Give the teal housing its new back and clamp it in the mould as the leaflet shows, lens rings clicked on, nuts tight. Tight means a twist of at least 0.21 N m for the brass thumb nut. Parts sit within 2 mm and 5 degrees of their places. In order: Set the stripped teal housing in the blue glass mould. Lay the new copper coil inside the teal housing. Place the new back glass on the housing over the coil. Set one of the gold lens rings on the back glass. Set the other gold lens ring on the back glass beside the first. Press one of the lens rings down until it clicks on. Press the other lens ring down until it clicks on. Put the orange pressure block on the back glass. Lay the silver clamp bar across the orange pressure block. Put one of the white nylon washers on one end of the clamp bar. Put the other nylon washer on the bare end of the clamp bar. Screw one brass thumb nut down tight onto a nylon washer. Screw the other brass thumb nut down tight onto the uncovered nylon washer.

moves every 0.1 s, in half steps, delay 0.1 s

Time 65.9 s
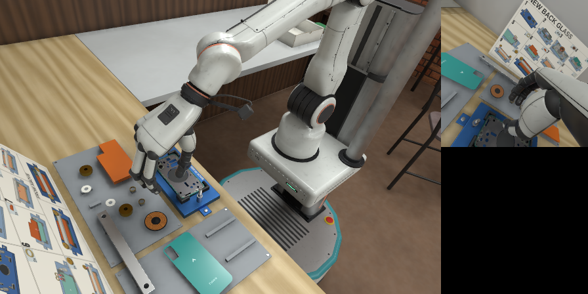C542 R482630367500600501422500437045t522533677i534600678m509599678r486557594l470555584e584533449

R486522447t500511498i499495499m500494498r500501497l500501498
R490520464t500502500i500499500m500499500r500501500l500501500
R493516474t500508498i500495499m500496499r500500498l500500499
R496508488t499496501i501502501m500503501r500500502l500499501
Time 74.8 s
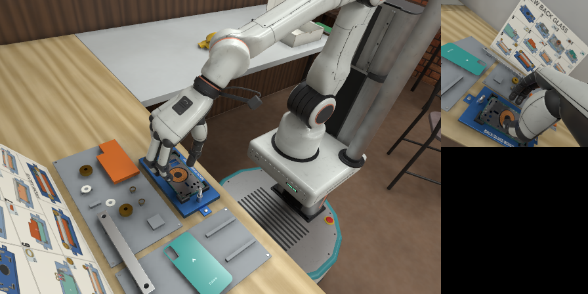C542 R490631379499600499423499437052t521530676i534604678m509604678r486557593l469556585e595534456

R524474417500494500500
R526480411
R526488411498496499500
R527496409498494499500
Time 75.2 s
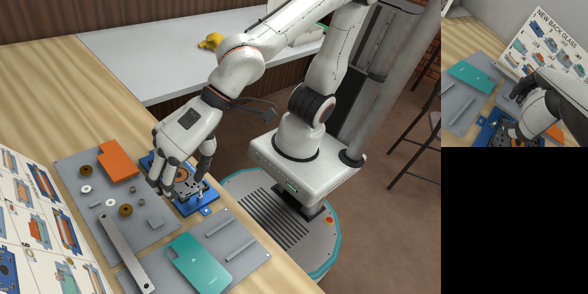C542 R494627361499600500424499435057t521527677i534606678m509606678r486557593l469556585e590533454

R526504411498494499500
R526514411496494500500
R524524415496496500500
R522532421498496499500
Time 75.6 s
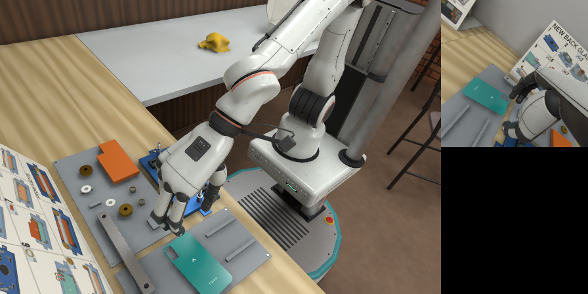C542 R500628341499600500427499432057t521527677i534606678m509606678r486557593l469556585e583533446

R518530436498496499500
R514524452496496500500
R510518468
R506514479
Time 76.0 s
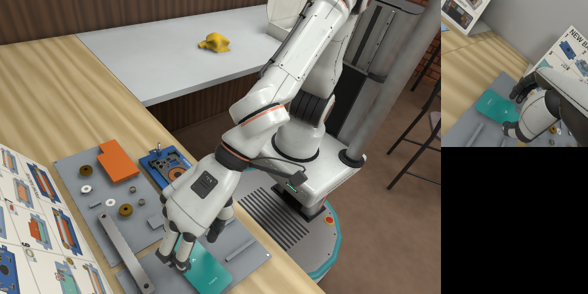C542 R504634329499600500429500430057t521527677i534606678m509606678r486557593l469556585e577534437

R504508489
R501500498
hold
hold
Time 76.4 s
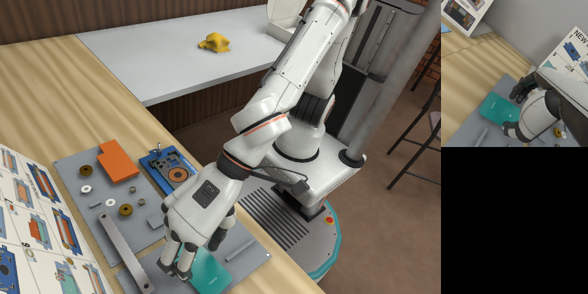C542 R504636325499600499429499430057t521527677i534606678m509606678r486557593l469556585e576535434

hold
hold
hold
R499496504
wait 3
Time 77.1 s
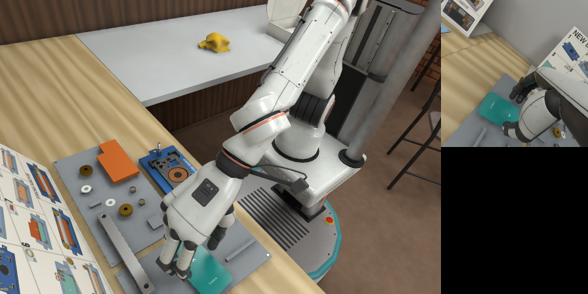C542 R504636326499600499429499430057t521527677i534606678m509606678r486557593l469556585e576535435

R501506503
R502514501500498500500
R502520501
R501520503
R500514504
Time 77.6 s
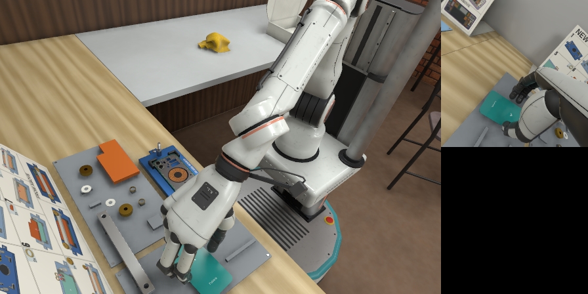C542 R504639325499600499430499429057t521527677i534606678m509606678r486557593l469556585e575535434

R499508502
hold
hold
hold
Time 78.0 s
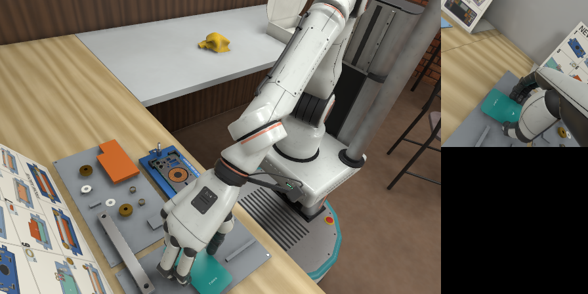C542 R504641325499600499430499429057t521527677i534606678m509606678r486557593l469556585e575535433

Rt500505500i500497500m500497500
Rt500506500i500495500m500495500
Ri500495500
R501500503t501506499m500497499
Rt502518496i499493498m500491497r500501497l501500497
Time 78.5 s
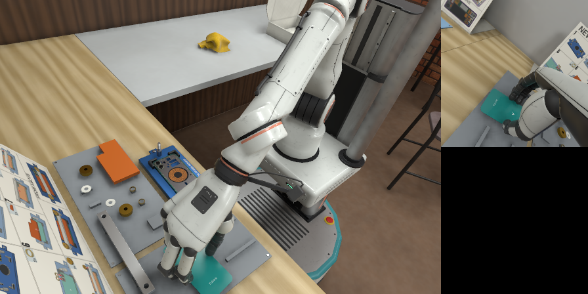C542 R504641325499600499430499429049t521532677i534601678m509603678r486557593l469556585e575535433

Rt502527493i499488497m500487496r500500496l501501496
Rt502524494r500500496
Rt502522495i499490498m499488497r500500496l501501496
R499500502500500500500t502519496i499492499m499490498r500500496
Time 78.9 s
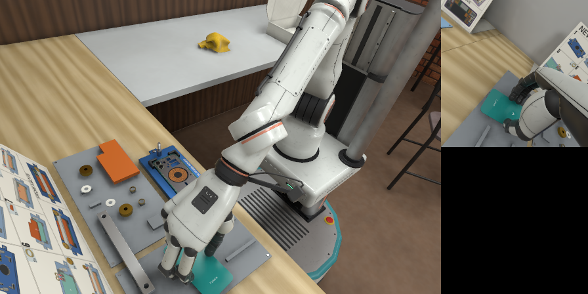C542 R504641326499600499429499429046t521534676i534600678m509603678r486557589l470556581e575535433

Rt502516497i499494499m499491498r500501496l501501497
Rt502513497i499495499m500493498r500501496l500501497
Rt502510498i500497499m500494498r500501496l500501497
Rt501507499i500498500m500495499r499501496l500501497
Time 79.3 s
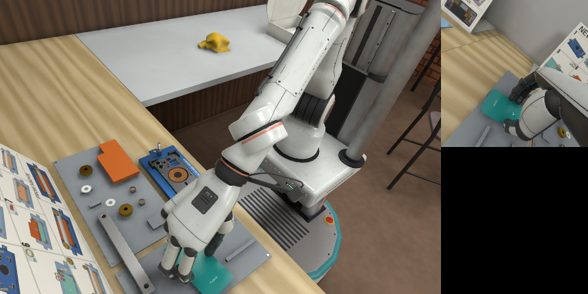C542 R504641325499600499430499429046t521534676i533599678m509603678r486558584l470558576e575535433

Rt501506499m500496499r499501497l500501497
Ri500499500r499502498
R501498503t501505499m500497499
R501492503t501504499r500501501l501500501
R499482502i500500499r500500502l501499502
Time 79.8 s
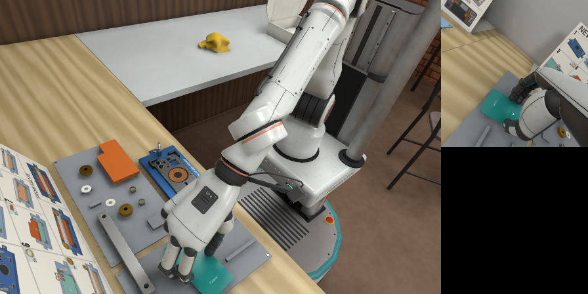C542 R504641326499600499430499429046t521534676i534600678m509603678r486560580l469559573e575535433

R499468502t501505499i500499499
R499456504t501508499i500498500m500495499
R495442518t501512498i499495500m499493498r500501499l500500499
R490434537500502500500t501515497i499494499m499492497r500501498l500501498
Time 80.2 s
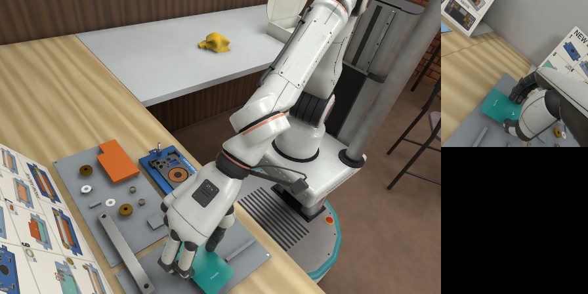C542 R504635326499600499429499429047t521533676i534600678m509603678r486560583l470558575e576535435

R484448564500504500500t501513498m499492498r500501497
R476468589500506500500t501511498i500496499m500493498
R474484601501506498500t501509498i500497499m500494498
R473490603503506499500t501508499m500495499r499501499l500500499
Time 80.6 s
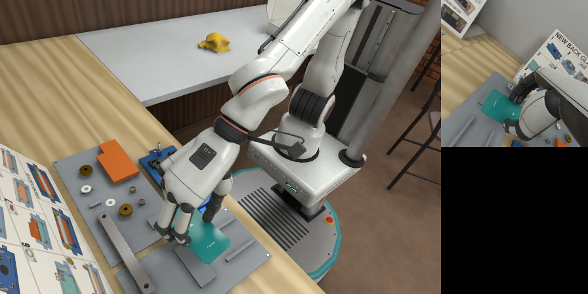C542 R502625336499600498428498431046t521534677i533600678m509603678r486560580l469559573e582533445

R474496601503506499500t501506499i500498500m500496499
R472500605502506501500
R472504605502506501500l501500500
R471508602503506499500t501505499i500499500l501500501
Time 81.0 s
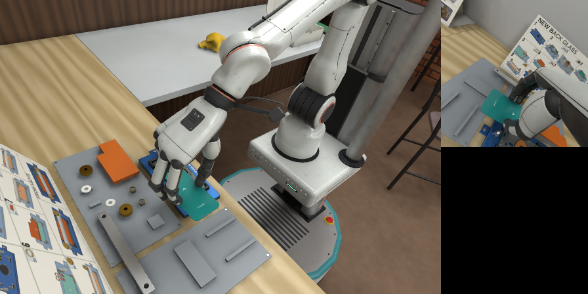C542 R495623360499600498425498434046t521533677i533600678m509603678r485561579l468559572e591533455

R473518597503506499500m500497499r500499501
R477528588504506501500t501504499r500499502l501499502
R484538558504504501500t501503499i500500499r500499503l501499503
R492544527r500499503
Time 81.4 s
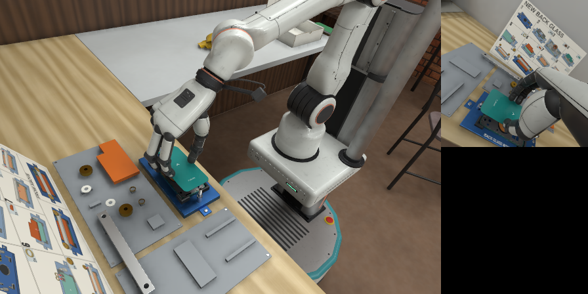C542 R490626379499600498422498437046t521533677i533600678m509603678r485560580l469559573e598534457

R497542507t501506499i500499500m500496499
R501530503t501510499i500497500m500494499r500500499l501500500
R502514501t501516497i499494499m499492497l501500499
Rt501516497i499493499m499491497r500501497l500501498
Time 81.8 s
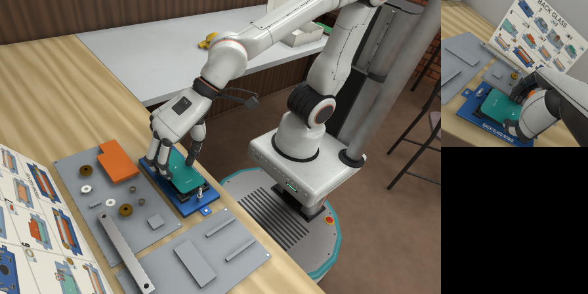C542 R488635384499600499422499438047t521534676i534600678m509603678r486559583l469558575e596534456

Rt501513497i499495499m499492497l500501498
Rt501511498i500496499m500494498r500501498
Rt501509498i500497499r500501498
Rt501508499m500495499l501500499
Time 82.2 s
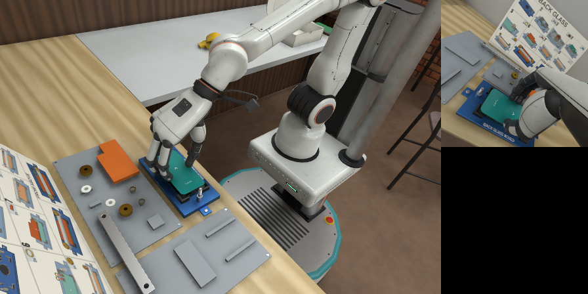C542 R488636384499600499422499438046t521534677i533600678m509603678r486560581l469559573e596534456

R500500500t501507499i500498500
R501502498
Rm500496499
Rt501506499
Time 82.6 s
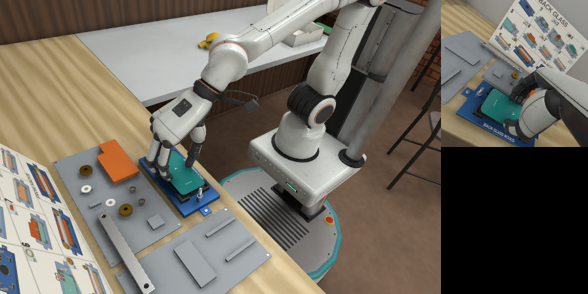C542 R488636384499600499421499438046t521534677i533600678m509603678r486561579l469559572e596534455

R499498502t501505499i500499500r500500501l500500501
Rt501504499m500497499r500499502l501500502
R500500500t500503499r500499503l501499503
R502506501r500499503l501499503
R501510503t500505500
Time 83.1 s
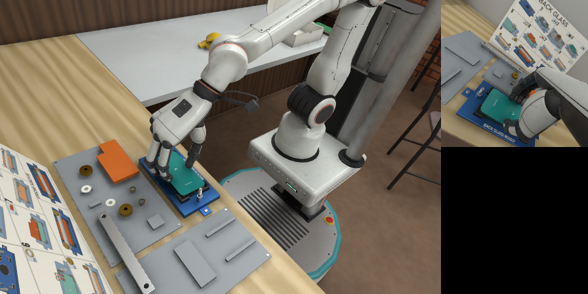C542 R488636384499600499421499438047t521533676i533600678m509603678r486560582l469559574e595534455

R499508502t501507499i500498500m500495499r499500500l501500500
R500506500t501508498i500497499r499501498l500501498
Rt501506498i500498499r500501497
Rt501504499i500499499m500497498
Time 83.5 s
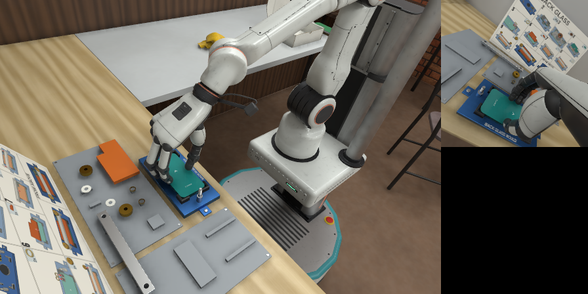C542 R489638384499600499421499438046t521534676i534600678m509603679r485560582l469559574e595534455

Rt501506500m500496499l501500500
Rt501510498i499497499m499494498
Rt501509499i500497500m500495499r500500501l501499501
Rt500502499i500501500m500499499r500498506l501498505
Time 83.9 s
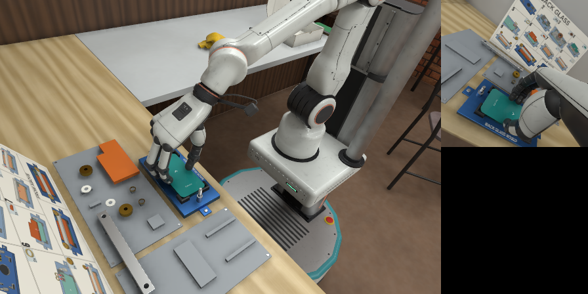C542 R489638384499600499421499438047t521533677i534600677m509603678r486560581l469559574e595534455

R499496502t500495500i500505501m500503500r500498505
Rt500492500i500507500m500504499r500498509l501498508
Rt500491501i500507501m500504500r500499507
R502498501t500496500i500503500m500502500r500499506l500499505
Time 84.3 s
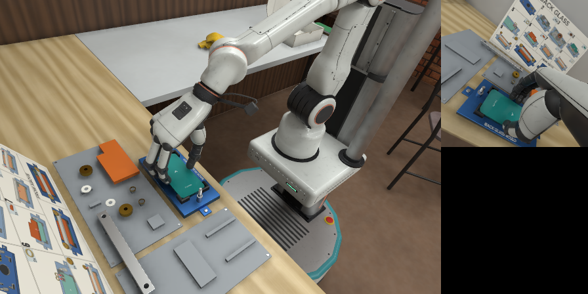C542 R488638384499600499422499438054t521530676i533604678m509605678r486558588l470556580e595534455

R502496501
R500494500
R500484500
R500472500
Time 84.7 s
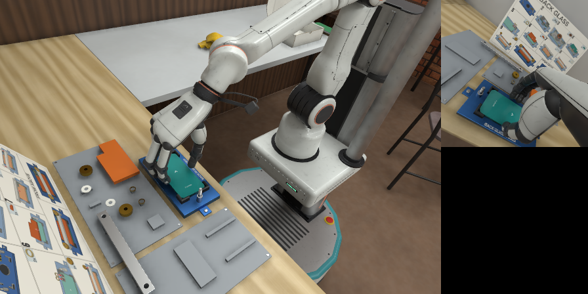C542 R489637384499600499421499438060t521526676i533607678m509607678r486557593l470555584e595534455

R499466502
R499468502
R500476500
hold
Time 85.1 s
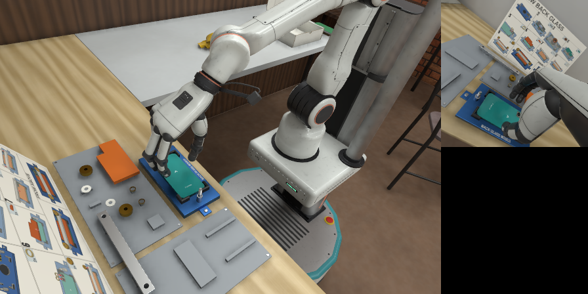C542 R489630384499600499421498438060t521526676i533607678m509607678r486557593l470555584e598534456

hold
hold
Rt500499501i500502501m500499500
Rt500490502i498512502m499487495
Rt500477502i494521502m498465471
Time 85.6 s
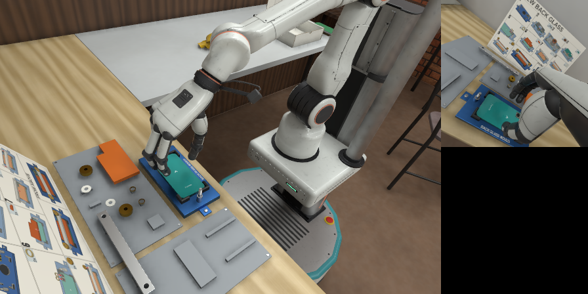C542 R489630384499600499421499438061t521526677i534608678m509607678r486557593l470555584e598534457

Rt500468500i493532499m499457442
Rt501474498i492527496m501471443
Rt500481496i493517496m501491466
Rm501498488
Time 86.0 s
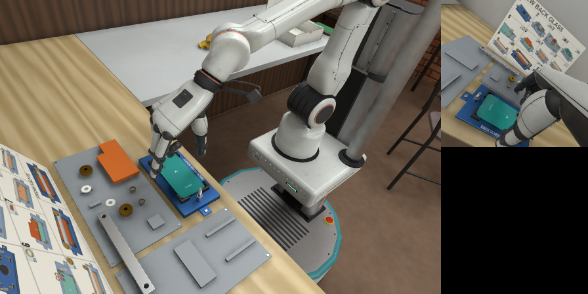C542 R489630384499600499421499438087t521493678i526642679m508562622r486557593l470555584e598534457

Rm500500493
Rt500499500m500501494
Rm500501496
Rt500509502i500490502
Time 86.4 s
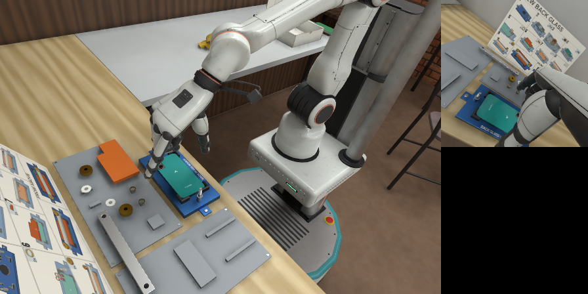C542 R489630384499600499421499438099t521484675i521648676m508561608r486557593l470555584e598534457

R492498499t500513502i500484502
R486498497t500514501i500484501
R484500496i500489500
R485500494499498502500i500489500
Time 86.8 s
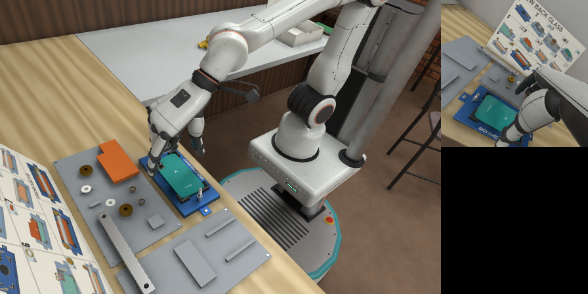C542 R487629383499600499421499438080t521495677i521632678m509562606r486557593l470555584e596534456

R483500493i500488500
R484498496t500502498i500489500
R484498496t500508499i500489495
R485500494t500511500i500488488
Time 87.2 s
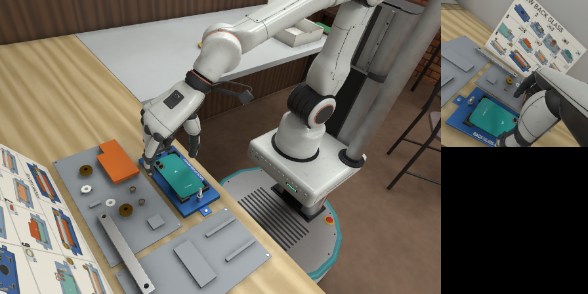C542 R483630382499600499422498437067t521501677i521618678m509562606r486557593l470555584e593533454

R485500494t500512500i502488481
R484498496499500502500t500512500i502489484
R484498496t500511496i502490491
R484500496t500510491i501490498
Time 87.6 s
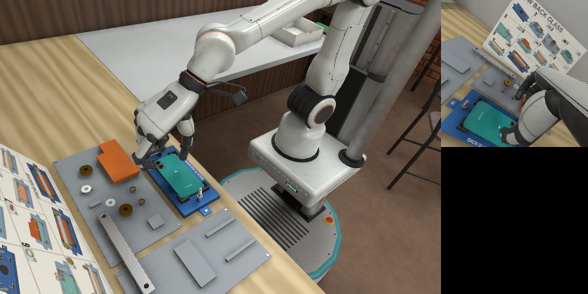C542 R480630381498600499422498437047t521513677i523603662m509562606r486557593l470555584e590533452

R485500494t501511483i501494500
R485500494t502510482i501495500
R484500496t502510487i501495499
R484500496497500501500t501509495
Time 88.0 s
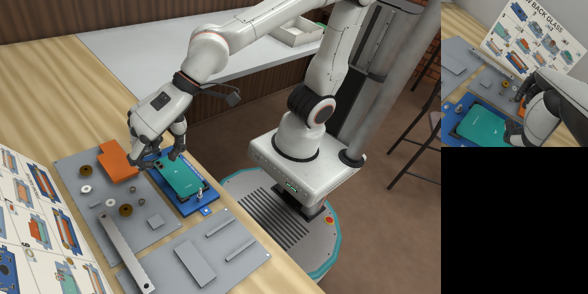C542 R477630379498600499422498437024t523531660i525592657m509561605r486557593l470555584e587533450

R486500497t501508499
R486502497499500502500t501506500
R484502496
R485502494t500503500
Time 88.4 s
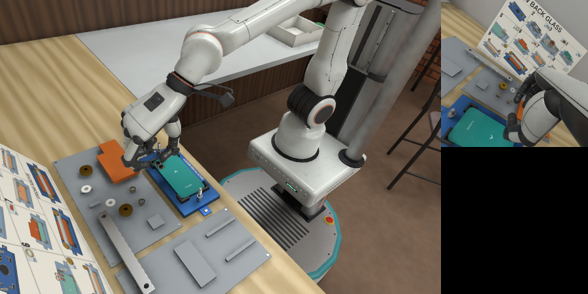C542 R474630379498600498422497437014t524540655i525589656m509561605r486557593l470555584e584533449

R486502497t500503500
R486504497t500500499
R486504497499500502500t500501499i500497499m500500499r500500499l501500499
R487506495t500502500i500499500m500501500r500500501l501500500
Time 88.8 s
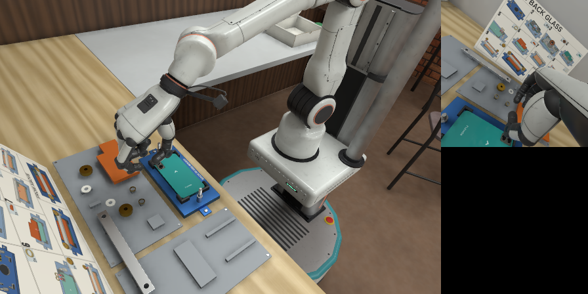C542 R470631377497600498422497437010t525544655i525588656m509561605r486557593l470555584e581533447

R487506495t500502500i500498500m500500499r500500499l500500499
R486508497t500500501i500500501m500500501r499500500l500501500
R488508498497500501500t500501500m500500501l500500501
R489508496r500500501
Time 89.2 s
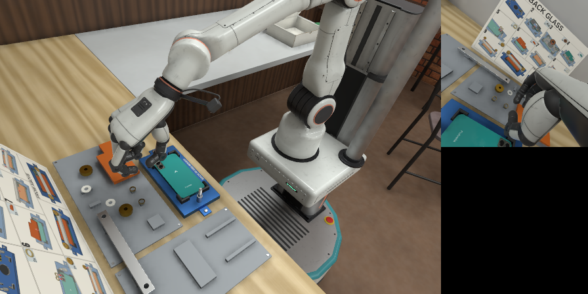C542 R467633376497600498422497437008t525545655i525587657m509561604r486557593l470555584e577534446

R491510496
R490512498
R490512498
R490510498
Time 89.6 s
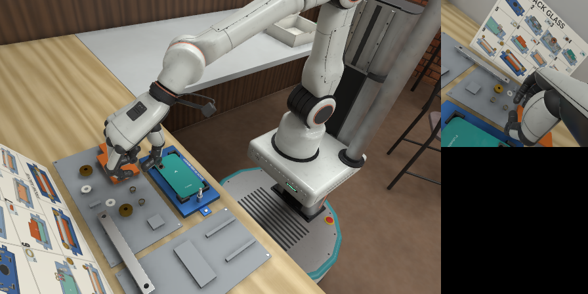C542 R464635375497600497422496437007t525546654i525587657m509562605r486557594l470555585e574534444

R493512497
R493512497
R491512496499500502500
R490512498
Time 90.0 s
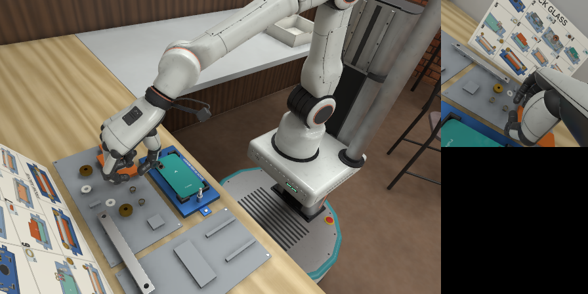C542 R462638374497600497422496437007t525546654i525587657m509562605r486557594l470555585e571534443

R492512499
R492508499
R496504499
R500500500
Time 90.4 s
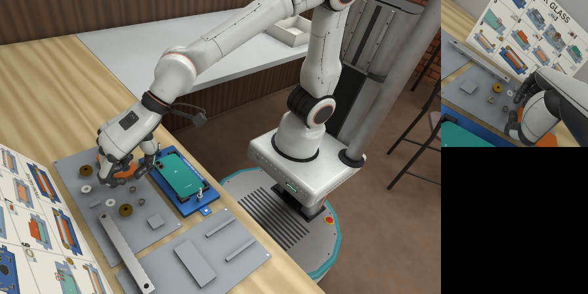C542 R460641374496600497422495437007t525546654i525587657m509562605r486557594l470555585e569535442

hold
hold
hold
R505504498
R509512493
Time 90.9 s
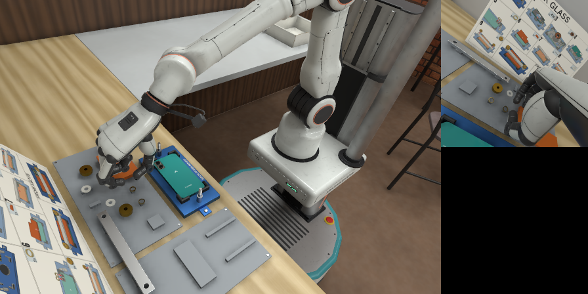C542 R460641374496600497422495437007t525546654i525587657m509562605r486557594l470555585e569535442

R510520491
R507522494
R503518497
R502510501
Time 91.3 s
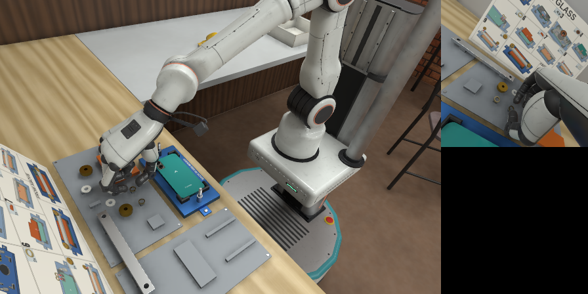C542 R461646372496600497422495437007t525546654i525587657m509562605r486557594l470555585e568535441

hold
hold
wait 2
Rt500502500i500497499
Rt499505500i500494499
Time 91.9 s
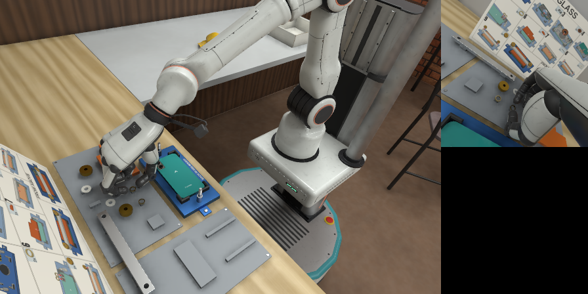C542 R461646372496600497422495437007t525546654i525587657m509562605r486557594l470555585e567536440

Ri500495500
Rt500504500i501495500
Ri500495500
Rt500503500i500495500
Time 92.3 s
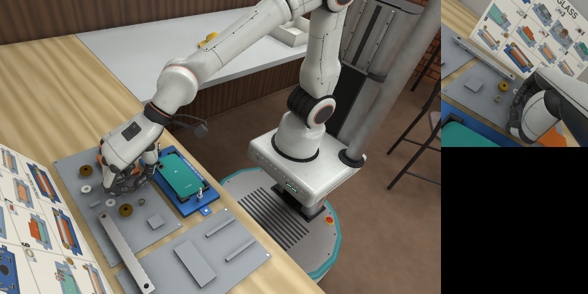C542 R461646372496600497422495437000t524551655i526582657m509562605r486557594l470555585e567536440

Rt500499500i500499500
Rt501501498i501498498m500500499r500500498l500501498
Rt501502498i501497498m500499495r500500496l501500496
Rr500500496l501501496
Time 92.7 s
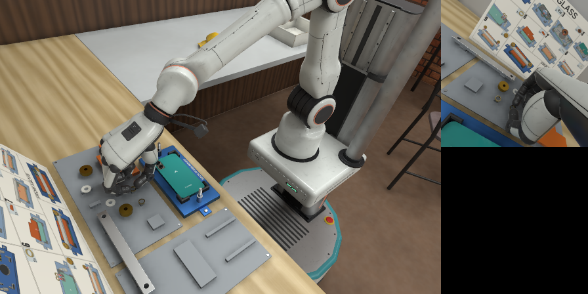C542 R461646372496600497422495437000t525551654i526580656m509561605r486557593l469556584e567536440

Rt500504499i500496499m500500495r500500496l501501496
Rm500500495r500500496l501501496
Rr500500496
Rm500500496r500501496l500501497
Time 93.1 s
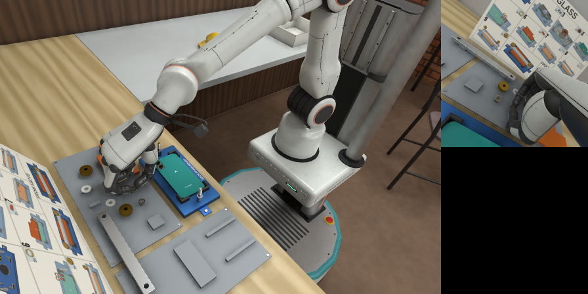C542 R461646372496600497422495437000t524551655i526579657m509561597r486557587l470557578e567536440

R500492500m500501496r500501496l500501497
R501484503
R506478511m500501497r499501498l500501498
R515476523
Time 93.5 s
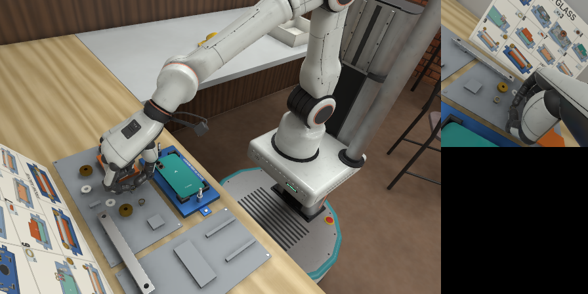C542 R461645372496600497422495437000t524551655i526579657m509562593r486558583l470558575e568535441

R525474535m500501499r499502499
R531474546
R536484557500500500500
R539496560
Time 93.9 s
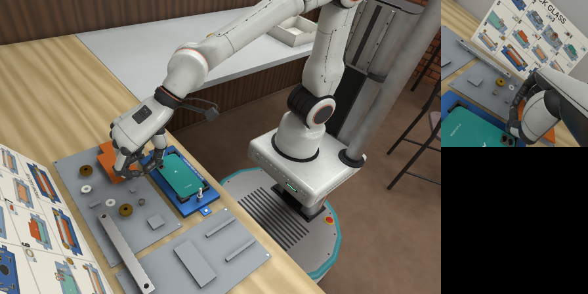C542 R466640379495600497422494437000t524551655i526579657m509563591r485559582l469559574e576534445

R534504552
R526508538
R516508525
R512506520
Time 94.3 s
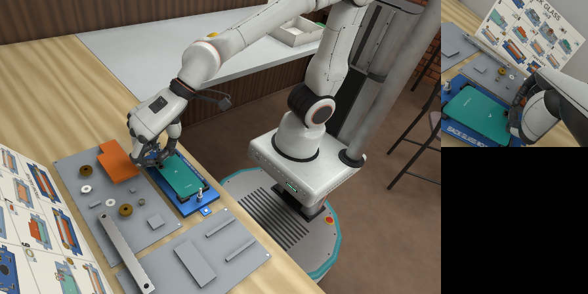C542 R473640389495600496422494437000t524551655i526579657m509563591r485560582l469559574e585533450

hold
R502502505
hold
hold
R503500497
